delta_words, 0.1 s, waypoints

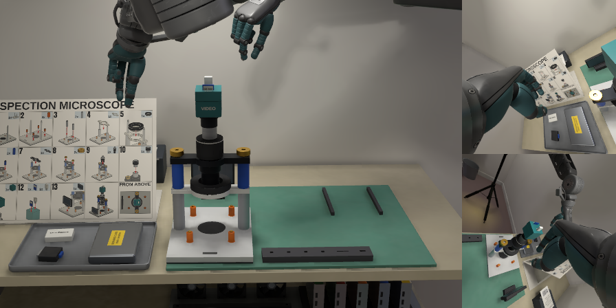R 40 304 1461, -18 98 5, -67 -9 -73, 9, tips 15 29 124, 15 64 125, 7 43 74, -10 40 66. L -218 366 1325, -18 98 -4, 33 2 -94, 27, tips 15 -25 124, 24 -67 125, 6 -67 125, -10 -40 66. Base. Camera 701, 0 35 94, 100 1 0

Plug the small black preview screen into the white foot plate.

R right 30 down 10 away 40 tipnear 2 cw 18 tipright 2 open 1t500500500i500501500m500501500r500500499 L right 30 up 10 away 100 tipnear 1 cw 3 tipleft 5 close 1t500499499i500501500m500500500r500500500 B500500500
